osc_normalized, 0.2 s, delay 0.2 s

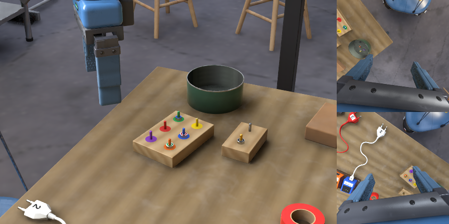R 340 -484 194, 0 0 -100, 0 100 0, 94. L 523 -95 266, 0 0 -100, 0 100 0, 94. Camera 231 -1177 554, 24 82 -51, 96 -29 -1

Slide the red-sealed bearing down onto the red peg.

[0.083, 0.041, -0.038, 0.000, 0.000, 0.000, -0.15, 0.000, 0.000, 0.000, 0.000, 0.000, 0.000, -1.00]
